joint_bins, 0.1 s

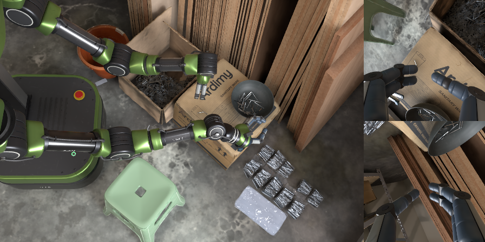R joints -11 44 53 -34 -42 -50, 910 -64 408, 82 46 -34, -36 88 32, 19, tips 0 -19 145, 12 17 146, -12 18 146. L joints -10 40 69 -22 -109 -97, 675 112 334, -7 -32 -94, 15 93 -33, 24, tips 0 21 130, 12 -20 130, -12 -20 130. Torso joints 14. Camera 505 -527 1678, 6 36 -93, 100 -2 6

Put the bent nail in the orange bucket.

134 128 129 129 128 127 38 128 128 128 128 128 128 128 128 128 119 133 114 115 125 147 49 128 128 128 128 128 128 128 128 128 128
